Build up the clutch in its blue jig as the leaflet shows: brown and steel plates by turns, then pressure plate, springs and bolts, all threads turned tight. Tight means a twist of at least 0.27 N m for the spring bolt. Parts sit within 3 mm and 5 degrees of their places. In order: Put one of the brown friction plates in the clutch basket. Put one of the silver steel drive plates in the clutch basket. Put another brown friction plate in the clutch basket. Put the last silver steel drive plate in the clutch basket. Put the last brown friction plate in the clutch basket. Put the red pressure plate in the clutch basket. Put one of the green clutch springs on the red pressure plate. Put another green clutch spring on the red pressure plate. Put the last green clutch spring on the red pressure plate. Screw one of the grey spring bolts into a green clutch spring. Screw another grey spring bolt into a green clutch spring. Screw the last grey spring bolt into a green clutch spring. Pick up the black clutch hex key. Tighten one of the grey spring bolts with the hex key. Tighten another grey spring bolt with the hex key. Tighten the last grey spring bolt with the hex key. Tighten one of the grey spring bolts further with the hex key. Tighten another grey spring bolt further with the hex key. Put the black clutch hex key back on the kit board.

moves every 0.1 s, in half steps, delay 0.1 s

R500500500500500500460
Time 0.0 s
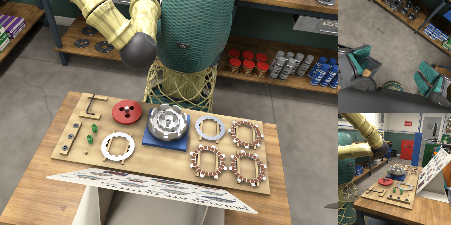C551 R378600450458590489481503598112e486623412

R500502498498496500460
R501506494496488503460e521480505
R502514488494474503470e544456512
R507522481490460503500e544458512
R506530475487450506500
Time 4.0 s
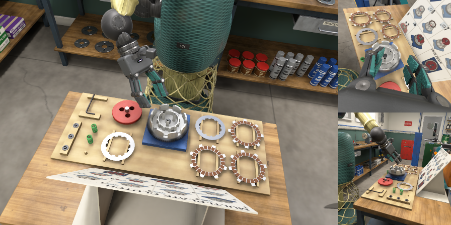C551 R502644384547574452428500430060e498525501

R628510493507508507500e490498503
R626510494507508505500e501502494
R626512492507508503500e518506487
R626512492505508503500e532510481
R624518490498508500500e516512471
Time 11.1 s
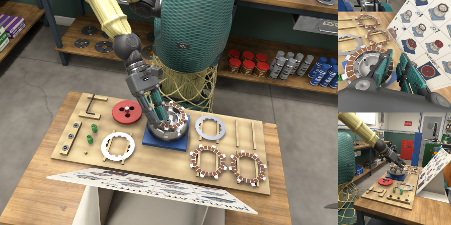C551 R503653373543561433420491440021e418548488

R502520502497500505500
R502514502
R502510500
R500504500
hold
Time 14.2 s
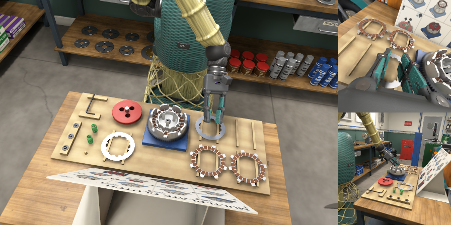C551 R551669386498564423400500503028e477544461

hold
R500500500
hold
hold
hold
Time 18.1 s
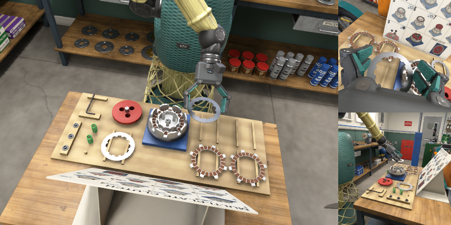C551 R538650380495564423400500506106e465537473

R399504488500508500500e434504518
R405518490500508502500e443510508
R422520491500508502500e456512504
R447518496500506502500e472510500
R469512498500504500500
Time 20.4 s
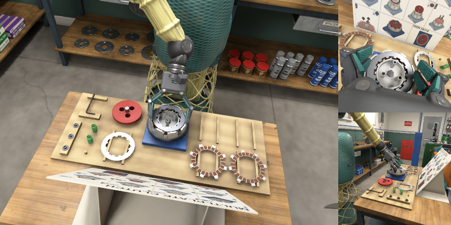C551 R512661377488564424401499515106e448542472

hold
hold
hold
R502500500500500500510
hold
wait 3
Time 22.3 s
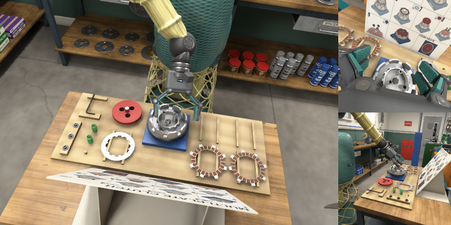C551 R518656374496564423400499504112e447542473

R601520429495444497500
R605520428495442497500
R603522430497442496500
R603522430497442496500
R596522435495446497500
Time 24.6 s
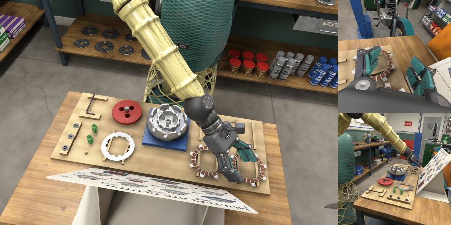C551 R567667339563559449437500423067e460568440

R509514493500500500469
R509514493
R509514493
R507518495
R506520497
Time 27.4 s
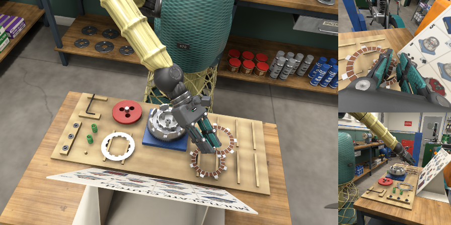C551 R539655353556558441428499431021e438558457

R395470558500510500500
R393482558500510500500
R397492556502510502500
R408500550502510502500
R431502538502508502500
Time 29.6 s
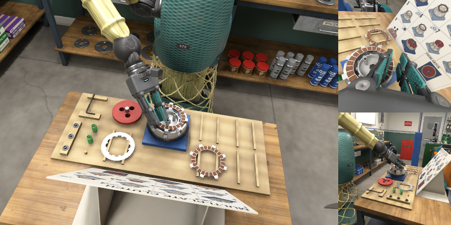C551 R503655373544559432420491440021e410555486

R500512502
R502508502
hold
hold
hold
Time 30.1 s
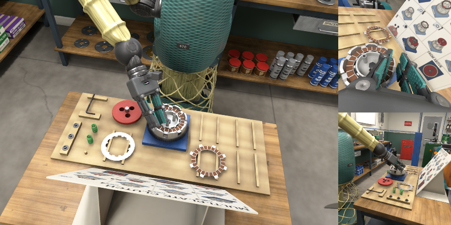C551 R503657373543559432420490440021e409557484

hold
R500500500
R500500500500500500510
R500500500500500500507
hold
hold
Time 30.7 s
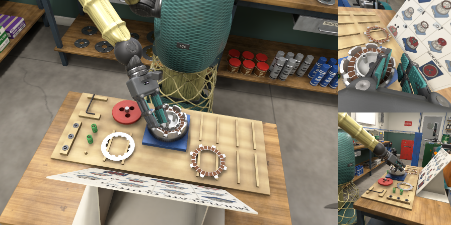C551 R503657373543559432420490440028e409557484

R502496500
R502486500
R496476501500504500500
R488470498500510498500
R475474492500522498500e521472521
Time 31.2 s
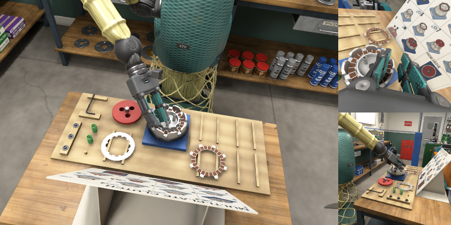C551 R503655373543559432420490441028e410555486

R459488486502536498500e520478511
R449506481503548495500e510496497
R436530477503556493500
R428546476503560495500
R426552477503562495500
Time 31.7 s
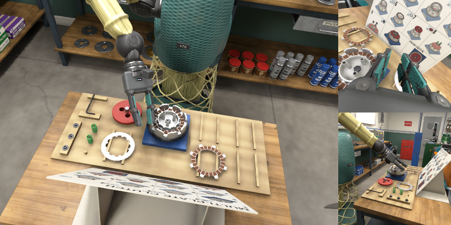C551 R491654369520559422404495472028e413553487

R434550479503560495500
R441548482503554495500
R454540487502542498500
R469528492502528498500
R485514496502516500500
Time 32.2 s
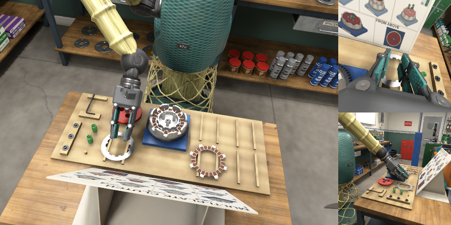C551 R474667364484562423402500520028e418556475

R496506499
R500502500
hold
hold
hold
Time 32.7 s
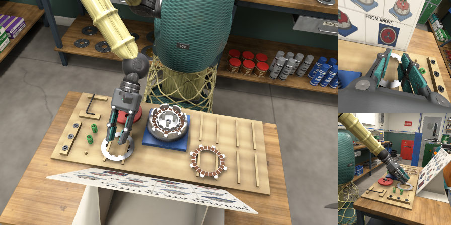C551 R472669363479562425404500527028e420557473

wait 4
R500502498500500500540
R499506496500500500540
R499510492500500500540
R499512490500500500540e492514487
R498512488498500500540e490516485
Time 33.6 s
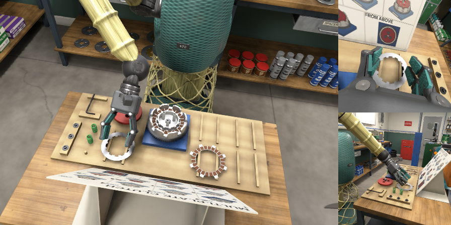C551 R472670362479563425404500527070e420557472

R496514488498500500528
R499516490
R499516490
R499516490
R499518494
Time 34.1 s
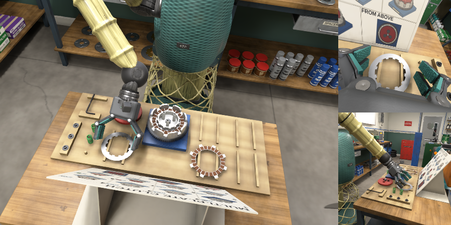C551 R471674359479562425404500527111e419561468

R500516498
R500512500
hold
hold
hold
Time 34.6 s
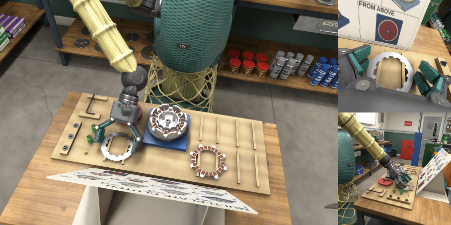C551 R471678359479562424404500527111e419563465

R502500500500500500490
hold
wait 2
R500496500
R500490500
R504478501
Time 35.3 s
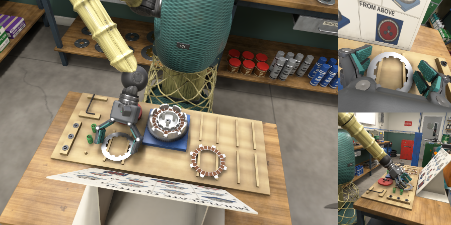C551 R471677358479562425404500527108e419563465

R513462506e505478521
R528442514500498500500
R545424520500496500500
R563416527502494500500e537444543
R578420533502494500500e540446541
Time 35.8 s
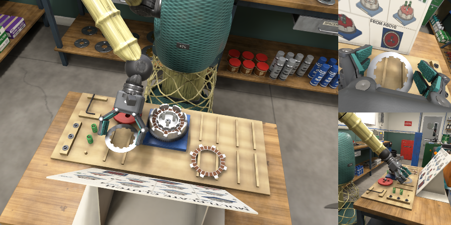C551 R476665361480562424403500525108e423555472

R589436540500492500500e547452531
R599458544500490500500e553462516
R601480544500490500500e555472502
R595500541500492500500e553484488
R575512531500494500500e542492484
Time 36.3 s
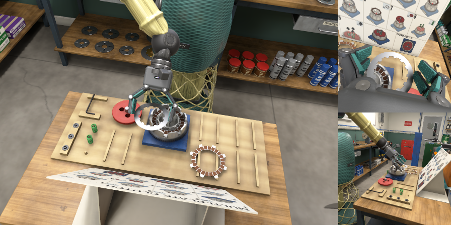C551 R501651372486562423402500518108e436543478

R548514521500494500500
R524510511
R509504505
hold
hold
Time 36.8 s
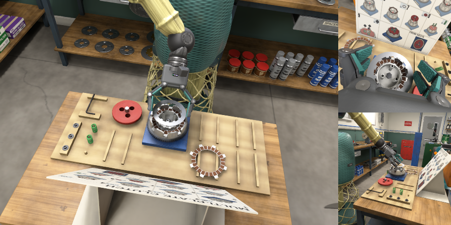C551 R512653377488562422401500514108e443543475

hold
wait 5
R500506502
R500512502
R502522500
R502528500500500502500
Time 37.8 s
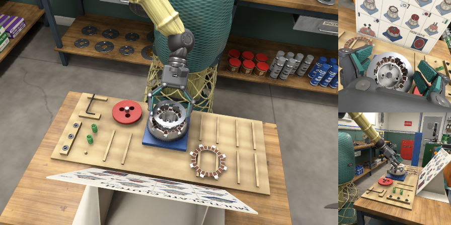C551 R512655377488562422401500514108e443543475

R500526502
R500520502
R500514502
R500510500e496508488
hold
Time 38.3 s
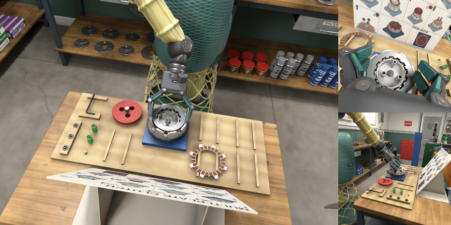C551 R512661378488562422401499515108e444545470

hold
hold
hold
hold
R502500500500500500510
hold
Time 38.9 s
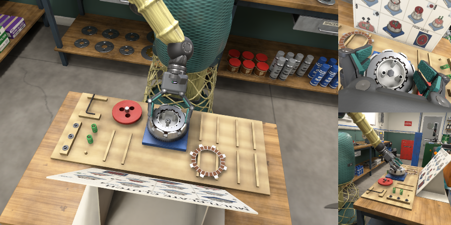C551 R512661377488562422401499515108e444546469

R500496500
R500488500
R506478499500498500500
R518470495500496500500
R536470487500490500500e507494507
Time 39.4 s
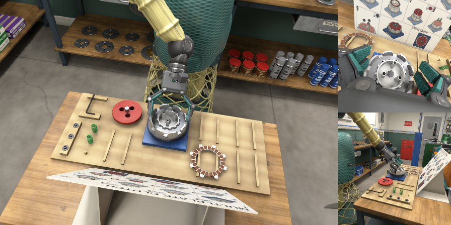C551 R513659377488562422401499514112e444544471

R561474475498480500500e511502492
R582488466498474498500e518512473
R599502461498468498500e526522456
R607518458498466498500e527534439
R609532458498464498500e528544429
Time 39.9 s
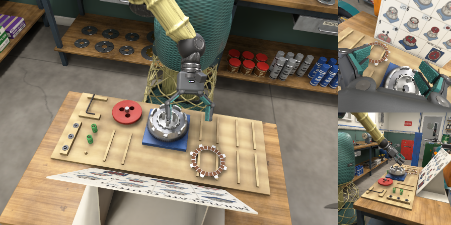C551 R530654370503561421400499495112e449546467

R600540463497468496500e522550430
R586542469497472496500e519552437
R566534478498478498500e511546448
R542524486498484498500e505534463
R521514493
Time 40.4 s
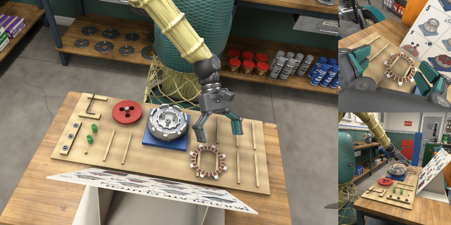C551 R553663362523560423404500471112e456557451

R508506497498496498500
hold
hold
hold
hold
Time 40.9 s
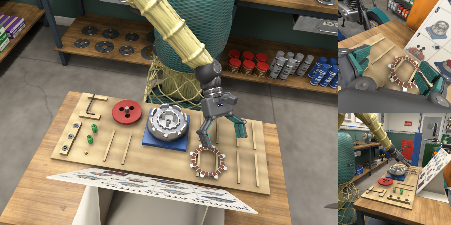C551 R557665360528559424406500466112e456560448

hold
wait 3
R500502500500500500460
R502506498500500500460
R503510493500500500460
R504512489500500500460
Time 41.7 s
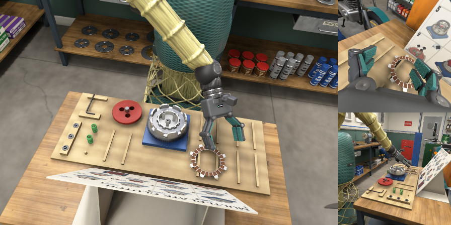C551 R557666360528559424406500466083e456560447

R504514489500500500460
R504514489500500500473
R503514490
R503516490
R503518492
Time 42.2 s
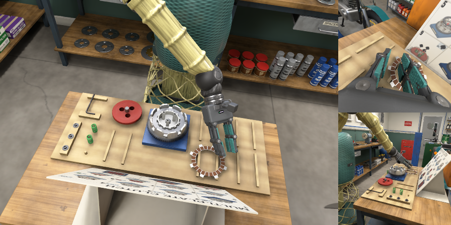C551 R558670357528559424406500466030e458563444

R501518494
R502516498
R500512500
hold
R500502500
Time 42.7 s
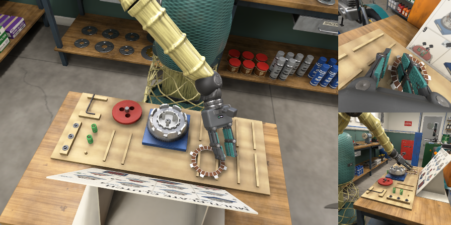C551 R559674355528559424406500466030e458567441

hold
hold
R500502500500500500482
hold
hold
hold
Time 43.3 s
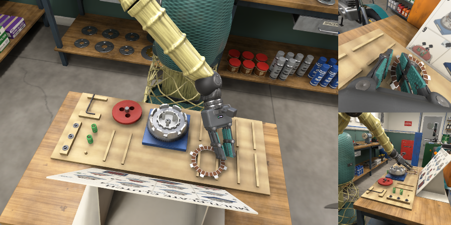C551 R558674355527558424406500466021e458567441

R502500500502500500500
R502496500
R498484502
R495468505500502500500
R488450512500506500500e499462535
R479434521500510500500e497448551
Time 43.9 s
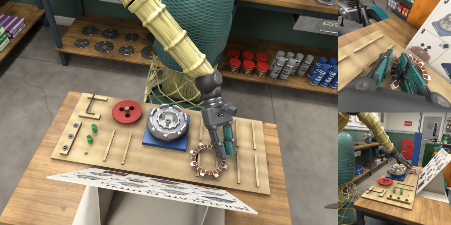C551 R558670356527559424406500467021e458564444

R468422531500514500500e498436567
R459412538500518502500e497428579
R452420547500522502500e498430583
R445436555500526500500e496438581
R437462564500530500500e496452571
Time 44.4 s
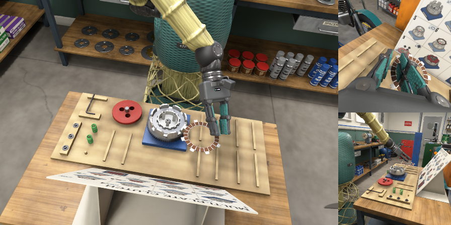C551 R549650365516559421402500480021e456547462

R427488569500534502500e497462559
R429508569500534502500e500472544
R438520562500530502500e504480530
R452522545500522502500
R470518529500514502500
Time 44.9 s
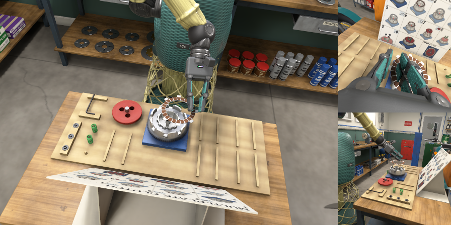C551 R531648382494558419400501507021e454538476

R484512514500508500500
hold
hold
hold
hold
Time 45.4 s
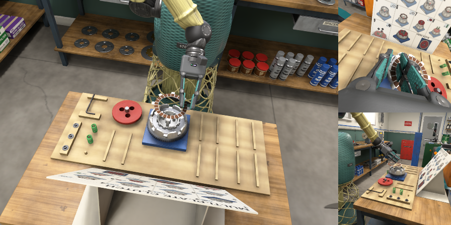C551 R527650386489558420401500514021e455538477

R500500502
hold
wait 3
R499500492502502498500
R497504482501500496500
R494510471499500494500
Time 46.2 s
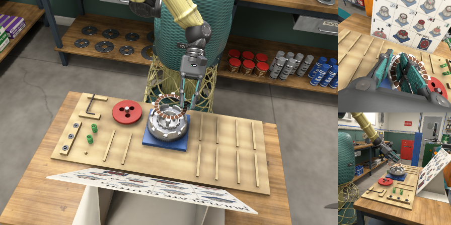C551 R527650385489559420401501515021e455538477

R491512467499500492500
R494518475499500492500e476522473
R496522486e484520474
R497522496500500498500
R502520500
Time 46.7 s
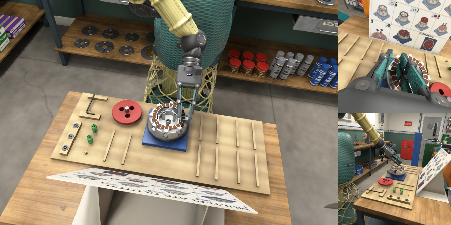C551 R525655379492559420401507515021e451543471

R502514502
R500508500
R500504500
hold
hold
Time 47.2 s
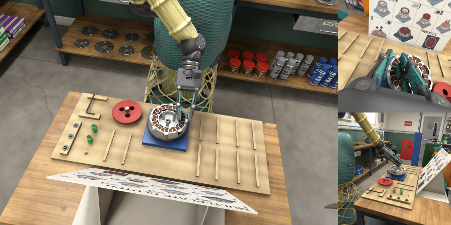C551 R525658379492559420401507515021e451544468

hold
R500500500500500500510
R500500500500500500507
hold
hold
R500496500
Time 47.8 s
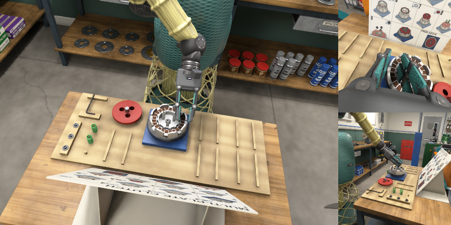C551 R525658379492559420401507515028e451544468

R500488500
R496480503500498500500
R489472508
R472470514502494502500e461488540
R451472523505490503500e435490554
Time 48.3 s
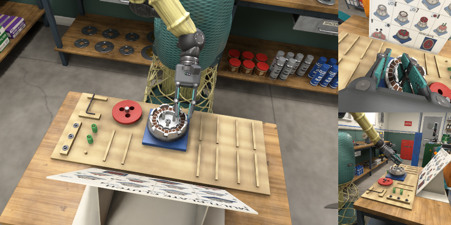C551 R524654380493559420401507514028e449542472

R428484535507486503500e413498565
R411498543508484503500e398506574
R404510547511482504500e392516577
R402520547511480504500
R402526549511480504500
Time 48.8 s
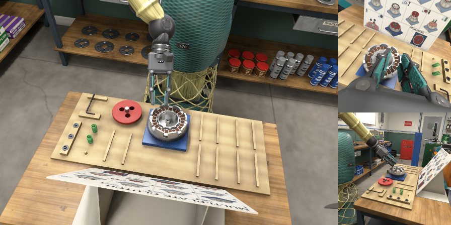C551 R502652390503565424400503499028e426543489

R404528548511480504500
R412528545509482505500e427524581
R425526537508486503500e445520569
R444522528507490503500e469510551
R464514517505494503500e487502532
